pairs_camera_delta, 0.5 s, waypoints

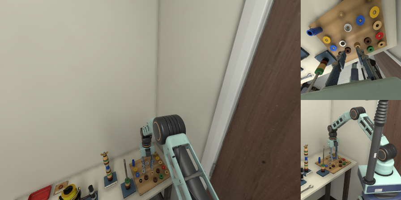R -18 488 725, 4 98 20, 96 -9 25, 41. Base. Camera 800, 0 -93 -38

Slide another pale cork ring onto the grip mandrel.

position x=+91 y=-9 z=+67 rotation rx=+10.2 ry=-5.6 rz=+0.8 | base forward=+0 left=+0 turn_left=+0.0
